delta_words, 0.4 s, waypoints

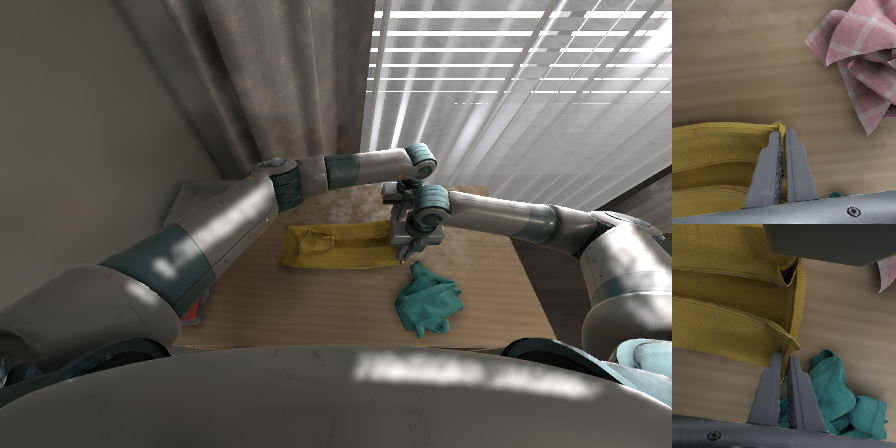R 202 639 289, 1 100 0, 100 -1 0, 8. L 200 640 422, 0 100 0, 100 0 0, 6. Base. Head 0 57. Camera 1471, 0 84 54, 100 0 0

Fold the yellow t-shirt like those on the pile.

R left 39 up 44 away 1 tipright 3 close 1 L left 37 up 44 away 1 tipright 3 close 1 B500500500
